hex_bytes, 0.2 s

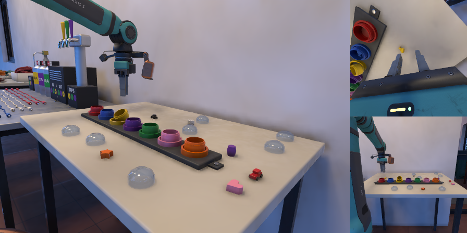R -199 112 849, 0 100 0, -2 0 100, 36. Camera 191, 1 23 97, 100 -4 0

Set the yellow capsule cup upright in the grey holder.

7F37ED80E7FE8009CBAC6
